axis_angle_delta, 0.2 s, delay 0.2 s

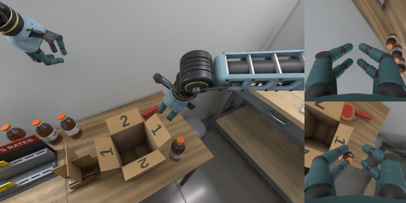R 438 -64 377, 35 11 -93, 76 -61 22, 26, tips 18 -21 131, 19 21 131, -19 21 131, -19 -21 131. L 548 316 521, 54 -8 -84, -80 28 -53, 10, tips 19 14 130, 19 -12 130, -19 -12 130, -19 12 130. Base. Head 0 48. Camera 133 1 750, 67 0 -74, 0 -100 0

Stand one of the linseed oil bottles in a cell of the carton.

right position: -1.5 -3.3 -4.2; rotation: -0.28 0.43 0.86 19.1; gripper: 2.6; index: 0.0 0.0 0.0; middle: 0.0 0.0 0.0; ring: 0.0 0.0 0.0
left position: -2.6 6.8 3.9; rotation: 0.92 -0.33 0.22 19.1; gripper: 1.6; thumb: 0.0 0.1 0.1; index: 0.0 -0.4 0.1; middle: 0.0 -0.4 0.1; ring: 0.0 0.4 0.1
base: 0.0 0.0 0.0
